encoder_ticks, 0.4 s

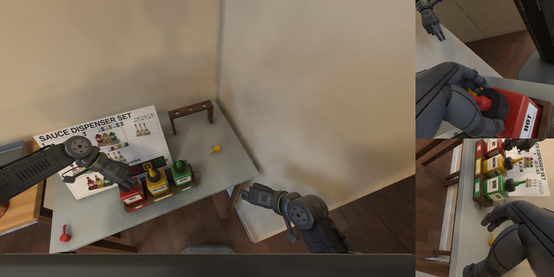R joints -31 23 -6 132 38 -58 -69, 313 -161 151, 40 -11 -91, 26 97 0, 62, tips 12 2 104, 20 77 105, 5 76 105, -8 34 55, -18 33 50. L joints 25 66 -53 96 104 -67 -95, 357 296 150, 0 0 -100, 28 96 0, 44, tips 14 -11 105, 21 -68 106, 5 -68 106, -8 -35 47, -18 -35 42. Torso joints 929. Base. Head 0 55. Camera 123 1 769, 57 0 -82, 0 -100 0
1692,2308,1983,3547,2476,1388,1263,62,12,2,104,20,77,105,5,76,105,-8,34,55,-18,33,50,2332,2803,1443,3146,3232,1291,968,44,14,-11,105,21,-68,106,5,-68,106,-8,-35,47,-18,-35,42,929,0,0,2048,2049,2674

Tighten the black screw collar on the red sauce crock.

1691,2309,1984,3547,2476,1389,1262,62,12,2,104,20,77,105,5,76,105,-8,34,55,-18,33,50,2235,2921,1425,3281,3167,1663,1374,55,13,-5,105,21,-72,106,5,-72,106,-8,-34,50,-18,-34,44,930,0,0,2048,2048,2674
